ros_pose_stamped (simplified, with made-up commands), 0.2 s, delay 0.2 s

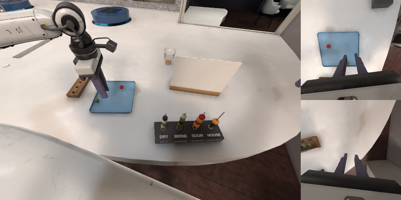R 599 -395 177, 0 0 -100, -24 -97 0, 30. L 383 319 100, 0 -1 -100, -89 -45 0, 31. Base. Head 20 51. Camera 142 26 444, 60 22 -77, 34 -94 0
right_pose: {position: {x: 0.5990, y: -0.3953, z: 0.1771}, orientation: {x: -0.993, y: 0.120, z: -0.002, w: 0.000}}
right_gripper: {position: 0.0299}
left_pose: {position: {x: 0.3830, y: 0.3194, z: 0.1001}, orientation: {x: 0.852, y: -0.524, z: 0.003, w: 0.003}}
left_gripper: {position: 0.0308}
base: {forward: 0.0000, left: 0.0000, turn_left: 0.000}
head: {pan: 0.347, tilt: 0.883}

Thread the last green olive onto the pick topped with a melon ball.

right_pose: {position: {x: 0.5990, y: -0.3953, z: 0.1772}, orientation: {x: -0.993, y: 0.120, z: -0.002, w: 0.000}}
left_pose: {position: {x: 0.3786, y: 0.3880, z: 0.0738}, orientation: {x: 0.816, y: -0.578, z: 0.003, w: 0.000}}
base: {forward: 0.0000, left: 0.0001, turn_left: 0.000}
